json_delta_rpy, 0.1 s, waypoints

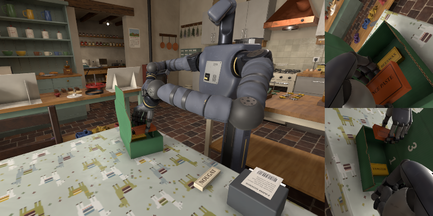R 401 -192 165, 0 0 -100, 54 84 0, 0, tips 21 44 80, 18 47 124, 6 43 75, -10 40 66, -22 39 60. L 519 50 117, 20 2 -98, -5 100 1, 53, tips 15 -14 124, 21 -81 125, 4 -81 126, -13 -81 122, -27 -77 109. Base. Camera 699 728 433, -35 -88 -30, -93 38 -1

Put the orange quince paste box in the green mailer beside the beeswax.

{"right": {"position": {"x": 0.3, "y": 0.6, "z": 0.4}, "rotation": {"roll": 0.0, "pitch": 0.1, "yaw": -0.2}, "thumb": {"thumb_x": 0.0, "thumb_y": 0.1, "thumb_z": 0.0}, "index": {"index_x": -0.5, "index_y": -0.6, "index_z": -0.1}, "middle": {"middle_x": 0.8, "middle_y": 0.4, "middle_z": 0.2}, "ring": {"ring_x": 0.0, "ring_y": -0.1, "ring_z": 0.1}, "little": {"little_x": 0.5, "little_y": -0.1, "little_z": 0.8}}, "left": {"position": {"x": 4.2, "y": -26.8, "z": -2.1}, "rotation": {"roll": -0.3, "pitch": -0.3, "yaw": 0.2}, "grip": 0.40, "thumb": {"thumb_x": 0.1, "thumb_y": -11.7, "thumb_z": -1.1}, "index": {"index_x": 0.0, "index_y": 4.7, "index_z": 0.2}, "middle": {"middle_x": 0.2, "middle_y": 4.0, "middle_z": -0.6}, "ring": {"ring_x": 0.1, "ring_y": 1.4, "ring_z": -0.1}, "little": {"little_x": -0.1, "little_y": 0.1, "little_z": 0.0}}}
